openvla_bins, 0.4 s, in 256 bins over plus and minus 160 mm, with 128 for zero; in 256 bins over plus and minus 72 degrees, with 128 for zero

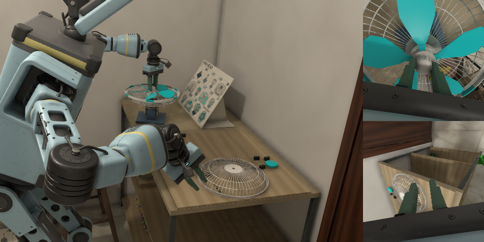R 52 182 1113, 47 66 58, -72 67 -18, 23. L -151 -175 1948, -7 93 37, -59 26 -76, 29. Base. Camera 754, 7 -93 -37

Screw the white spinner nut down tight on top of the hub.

128 128 128 128 128 128 54 128 128 128 123 197 156 1 128 128 128
